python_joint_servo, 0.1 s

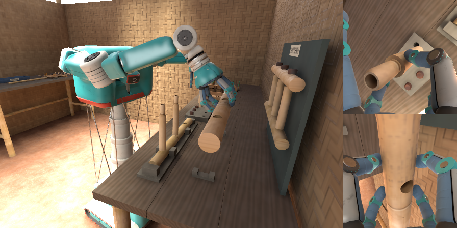R joints 82 37 -42 53 -120 76 -119, 725 -233 291, 57 13 -81, 71 -58 41, 53, tips 0 -35 122, 32 0 123, 0 32 123, -35 0 122. L joints 59 74 -37 137 -109 94 -18, 423 283 252, 51 2 -86, 2 -100 -1, 20, tips 0 16 122, 80 0 120, 0 -17 122, -82 0 119. Torso joints 423. Base. Camera 878 -755 449, -51 79 -34, 84 55 2
right.servo_j([1.435, 0.638, -0.735, 0.932, -2.091, 1.323, -2.076])
right.gripper.move(0.053)
right.move_thumb(0.000, -0.035, 0.122)
right.move_index(0.032, 0.000, 0.123)
right.move_middle(0.000, 0.032, 0.123)
right.move_ring(-0.035, 0.000, 0.122)
left.servo_j([1.034, 1.300, -0.648, 2.387, -1.906, 1.645, -0.317])
left.gripper.move(0.020)
left.move_thumb(0.000, 0.016, 0.122)
left.move_index(0.080, 0.000, 0.120)
left.move_middle(0.000, -0.017, 0.122)
left.move_ring(-0.082, 0.000, 0.119)
torso.move(0.423)
base.move(0.000, 0.000, 0.000)

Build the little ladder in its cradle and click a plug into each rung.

right.servo_j([1.435, 0.640, -0.734, 0.936, -2.091, 1.325, -2.075])
right.gripper.move(0.039)
right.move_thumb(0.000, -0.016, 0.116)
right.move_index(0.005, 0.002, 0.111)
right.move_middle(0.004, 0.005, 0.111)
right.move_ring(-0.007, 0.002, 0.111)
left.servo_j([1.121, 1.153, -0.710, 2.375, -1.928, 1.687, -0.329])
left.gripper.move(0.005)
left.move_thumb(0.000, -0.002, 0.112)
left.move_index(0.076, 0.000, 0.122)
left.move_middle(0.000, 0.008, 0.106)
left.move_ring(-0.085, 0.000, 0.117)
